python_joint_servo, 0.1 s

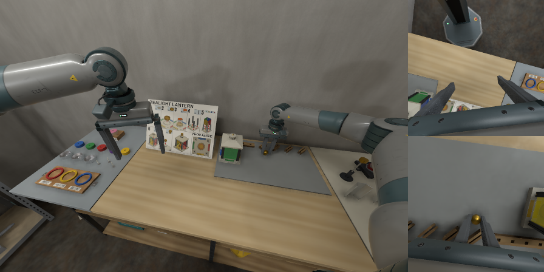R joints 86 58 -99 81 -90 77 -133, 641 -495 33, 0 0 -100, 42 91 0, 26. L joints 104 33 -83 114 -73 98 -96, 510 115 281, 0 0 -100, 0 100 0, 128. Torso joints 724. Base. Camera 141 -20 612, 77 -16 -62, -21 -98 0
right.servo_j([1.508, 1.021, -1.735, 1.410, -1.575, 1.350, -2.320])
right.gripper.move(0.026)
left.servo_j([1.818, 0.567, -1.453, 1.993, -1.277, 1.711, -1.682])
left.gripper.move(0.128)
torso.move(0.724)
base.move(0.000, 0.000, 0.000)

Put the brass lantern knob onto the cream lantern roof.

right.servo_j([1.511, 1.024, -1.734, 1.412, -1.571, 1.352, -2.322])
right.gripper.move(0.000)
left.servo_j([1.817, 0.568, -1.453, 1.994, -1.278, 1.710, -1.682])
